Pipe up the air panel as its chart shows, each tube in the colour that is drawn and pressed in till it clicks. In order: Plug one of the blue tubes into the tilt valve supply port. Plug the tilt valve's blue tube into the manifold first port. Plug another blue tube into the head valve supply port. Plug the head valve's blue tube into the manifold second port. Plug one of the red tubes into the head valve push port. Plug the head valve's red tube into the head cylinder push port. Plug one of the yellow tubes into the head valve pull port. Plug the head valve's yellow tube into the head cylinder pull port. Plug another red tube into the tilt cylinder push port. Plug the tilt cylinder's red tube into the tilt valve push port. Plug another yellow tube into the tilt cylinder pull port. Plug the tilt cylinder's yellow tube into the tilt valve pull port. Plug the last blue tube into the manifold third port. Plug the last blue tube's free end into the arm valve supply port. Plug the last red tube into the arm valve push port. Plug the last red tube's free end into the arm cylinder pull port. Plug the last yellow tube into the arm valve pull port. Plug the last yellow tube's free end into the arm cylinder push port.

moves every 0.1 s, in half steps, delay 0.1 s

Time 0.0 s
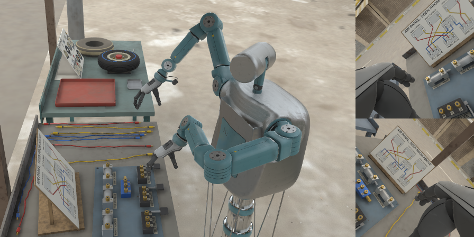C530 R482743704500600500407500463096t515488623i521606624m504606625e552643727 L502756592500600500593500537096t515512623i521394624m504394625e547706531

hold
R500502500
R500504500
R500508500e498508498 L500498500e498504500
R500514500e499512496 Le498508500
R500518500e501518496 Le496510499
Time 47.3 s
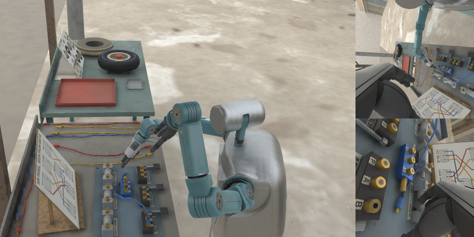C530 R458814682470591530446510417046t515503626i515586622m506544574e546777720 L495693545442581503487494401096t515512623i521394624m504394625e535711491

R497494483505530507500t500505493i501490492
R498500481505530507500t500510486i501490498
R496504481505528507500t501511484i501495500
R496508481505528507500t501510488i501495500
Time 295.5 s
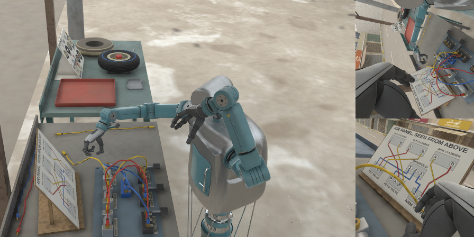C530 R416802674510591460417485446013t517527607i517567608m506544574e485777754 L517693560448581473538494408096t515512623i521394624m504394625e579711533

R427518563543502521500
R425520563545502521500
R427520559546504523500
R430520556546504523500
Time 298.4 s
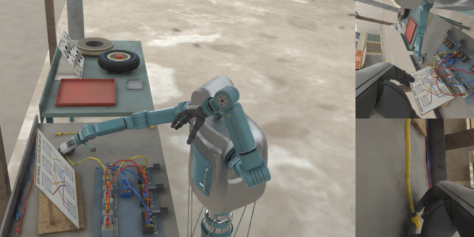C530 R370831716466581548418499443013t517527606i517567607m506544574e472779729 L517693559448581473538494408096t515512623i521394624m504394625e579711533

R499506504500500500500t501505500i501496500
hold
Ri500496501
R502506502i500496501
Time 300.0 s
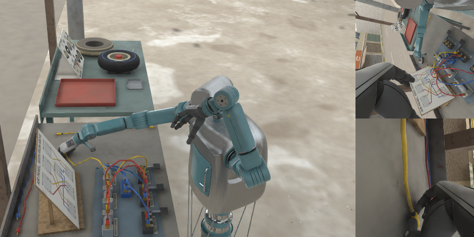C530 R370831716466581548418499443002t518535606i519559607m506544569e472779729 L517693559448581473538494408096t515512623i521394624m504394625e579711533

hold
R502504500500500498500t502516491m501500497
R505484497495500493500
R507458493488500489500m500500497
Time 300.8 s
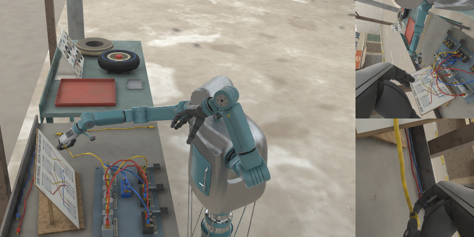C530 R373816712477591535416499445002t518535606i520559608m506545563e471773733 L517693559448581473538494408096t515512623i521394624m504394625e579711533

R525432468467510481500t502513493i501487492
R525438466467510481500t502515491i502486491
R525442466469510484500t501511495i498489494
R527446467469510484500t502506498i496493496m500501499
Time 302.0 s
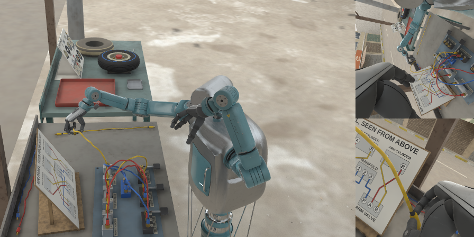C530 R393781688509593466405498469002t518534606i518558608m507545563e472765738 L517693559448581473538494408096t515512623i521394624m504394625e579711533

R537456468467514490500
R536456470467514490500
R534460474469512490500
R529464475473510493500
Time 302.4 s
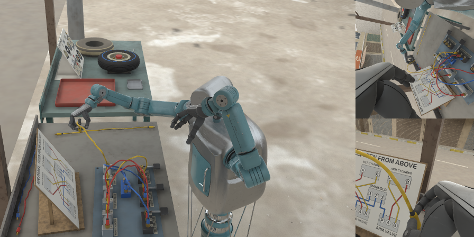C530 R401771681511582443402499480002t518534606i518558608m507545563e475767744 L517693559448581473538494408096t515512623i521394624m504394625e579711533

R524472480477510493500
R521478484483508495500
R512486490490504498500
hold
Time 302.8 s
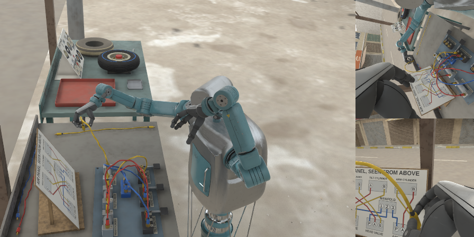C530 R406765676510572431401501487002t518534606i518558608m507545563e477769747 L517693559448581473538494408096t515512623i521394624m504394625e579711533

R500500500498500500500
hold
B500501499
B499505495
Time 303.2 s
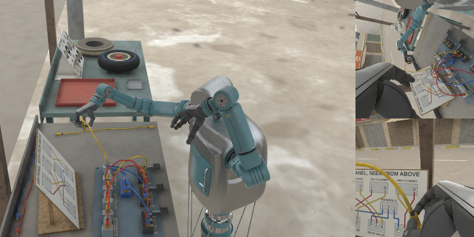C530 R406764676510571430401501487002t518534606i518558608m507545563e477769747 L517693559448581473538494408096t515512623i521394624m504394625e579711533

B496514489
B494524481
B491534472
B489542465
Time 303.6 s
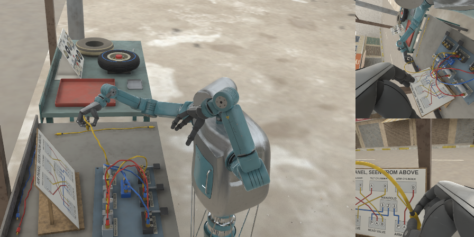C530 R412764678507571430400501491002t518534606i518558608m507545563e484769746 L517693556447581475534494406096t515512623i521394624m504394625e578711528

B488549459
B487555455
B486559451
B486562448
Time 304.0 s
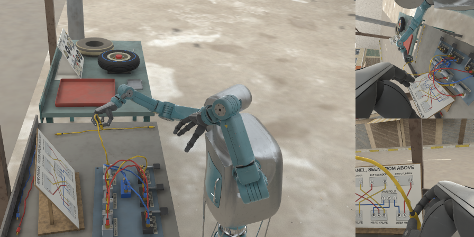C530 R429764680497571429400501504002t518534606i518558608m507545563e508769739 L518693546444581483521494402096t515512623i521394624m504394625e575711511

B486564447
B486564447
B486562448
B486558451
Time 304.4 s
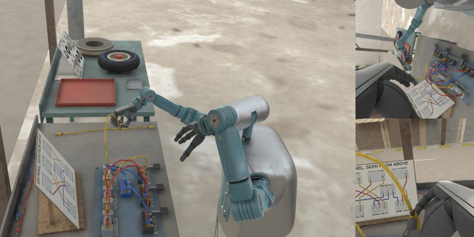C530 R450764680486571431402501521002t518534606i518558608m507545563e538769726 L516693533442581492504494400096t515512623i521394624m504394625e566711490

B487554455
B488548460
B490540466
B492532473
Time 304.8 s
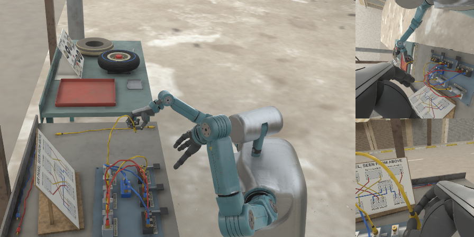C530 R468764678476571433406501534002t518534606i518558608m507545563e562769710 L513693523442581500491494401096t515512623i521394624m504394625e556711473

B494523481
B496513489
hold
hold
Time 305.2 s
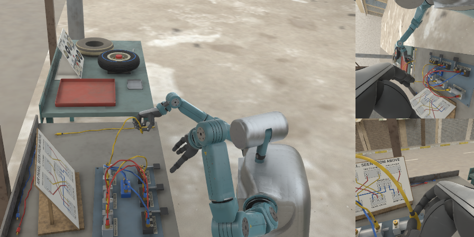C530 R474764676473571435408501539002t518534606i518558608m507545563e572769702 L511693519442581503486494401096t515512623i521394624m504394625e551711465

hold
hold
hold
hold
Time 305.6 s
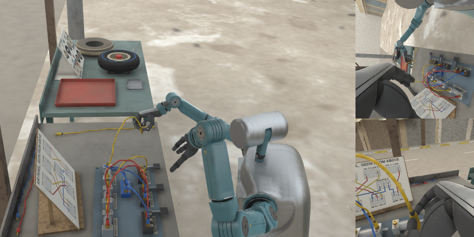C530 R474764677473571435408501539002t518534606i518558608m507545563e572769702 L511693520442581503486494401096t515512623i521394624m504394625e551711466

hold
hold
R514494478498504502500
R529490457495506503500
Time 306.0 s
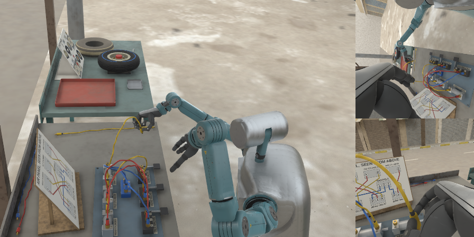C530 R474764676473571435408501539002t518534606i518558608m507545563e572769702 L511693520442581503486494401096t515512623i521394624m504394625e551711466

R541486435493510505500
R548484420491512504500
R552484408489514506500
R551488404489514506500t500507497
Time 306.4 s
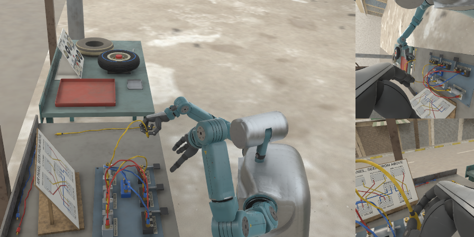C530 R483761661465566434411500546002t518534606i518558608m507545563e578771705 L511693520442581503486494401096t515512623i521394624m504394625e551711466

R548492401491514506500
R544496401491514504500
R536504397491516504500
R530510396491516504500
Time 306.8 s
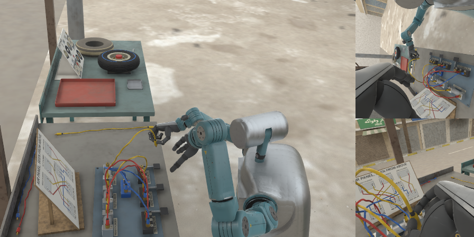C530 R493759641454560434417499556002t518534606i518558608m507545563e577774703 L511693520442581503486494401096t515512623i521394624m504394625e551711466

R520520396493516505500
R510530398493514505500
R499542400495514503500
R492552405497514504500e440538413
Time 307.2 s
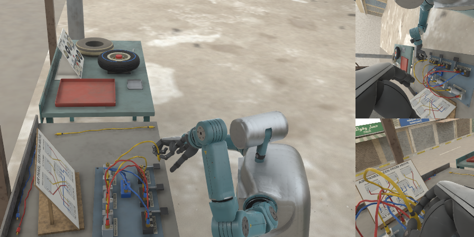C530 R496764619445554437424500566002t518534606i518558608m507545563e562781690 L511693520442581503486494401096t515512623i521394624m504394625e551711466

R486562414497512504500e460540421
R482574425498510502500e480544433
R477586442498506500500e501546451
R472592458498504502500e518544471
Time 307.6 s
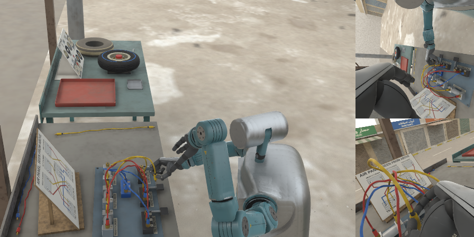C530 R493778601439552441430500572002t518534606i518558608m507545563e552790674 L511693520442581503486494401096t515512623i521394624m504394625e551711466

R473596472t501508496i502492495e525538487
R475594481500500500500t501510495i502490494e528534493
R482586490t501512494i503489493e527528497
R489572494t501513493i503488492e525524499
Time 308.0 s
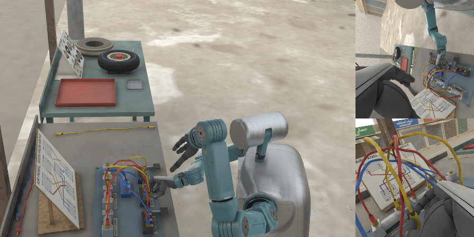C530 R487799595438552441431500573002t518534606i519558608m507545563e557799669 L511693520442581503486494401096t515512623i521394624m504394625e551711466

R494556497t501512494i501488493e518518500
R496542499t501507497i496493496m500501499e514512501
R498524500t502506498
Rt503506498
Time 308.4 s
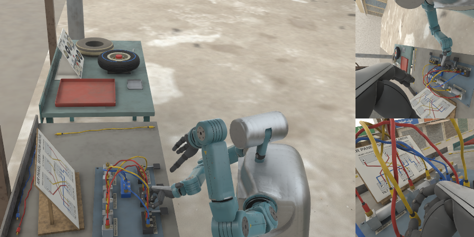C530 R486810595438552441431500572001t516535605i522558608m507545562e561803669 L511693520442581503486494401096t515512623i521394624m504394625e551711466

R500500500i499493496
hold
hold
hold
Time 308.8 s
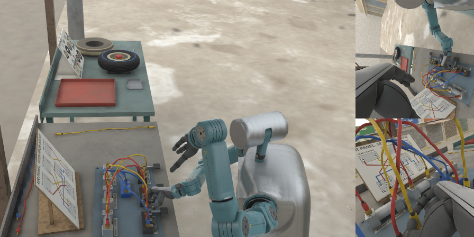C530 R486810594438552441431500572002t518534606i519558607m507546562e561803669 L511693520442581503486494401096t515512623i521394624m504394625e551711466

R500498502
hold
hold
hold
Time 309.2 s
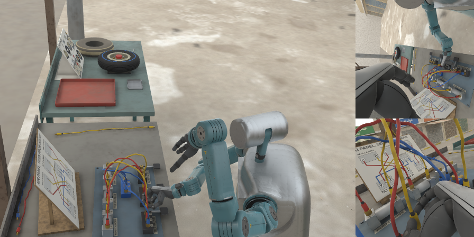C530 R486810595438552441431500572003t518534606i519558607m507546562e561803669 L511693520442581503486494401096t515512623i521394624m504394625e551711466

hold
hold
R498500500502500502500
R498506500504500509500
R500510500509500518500
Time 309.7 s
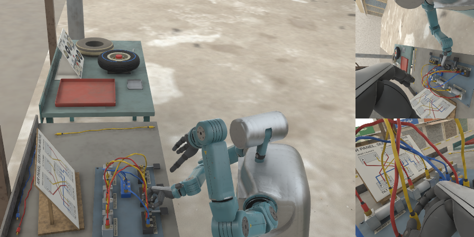C530 R486810595438552441431499573003t518534606i519558607m507546562e561803669 L511693520442581503486494401096t515512623i521394624m504394625e551711466

R502512500509500518500
R502512498
R500508500
R500508500
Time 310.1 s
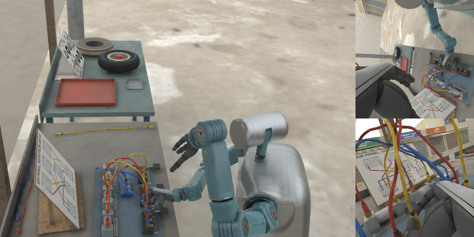C530 R486812595433548444432489572003t519534606i519558607m507546562e564805669 L511693520442581503486494401096t515512623i521394624m504394625e551711466

R500506500
hold
Rt500510495i502492496m500499501
Rt500512494i502490495
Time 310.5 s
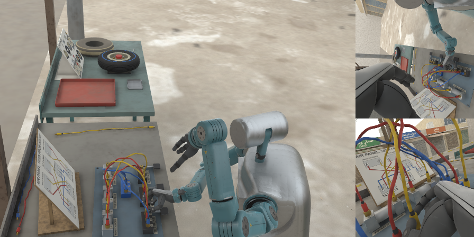C530 R486813595433548444432489572002t519534606i519558607m507546562e564805669 L511693520442581503486494401096t515512623i521394624m504394625e551711466

Rt500514492i502489493
R500504500504500503500t500516491i502486492
R500508498507500507500t500518489i502485490
R502512498508500510500
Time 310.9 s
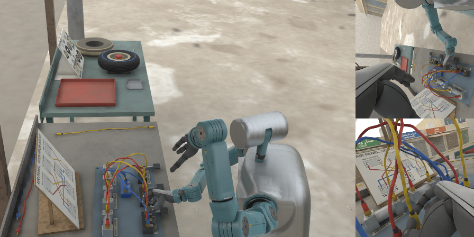C530 R486813595432548444432488572002t519534606i519558607m507545563e564806669 L511693520442581503486494401096t515512623i521394624m504394625e551711466

R502516498509500508500
R502518498507500505500e500500500
R500518498507500503500
R500522500507500503500
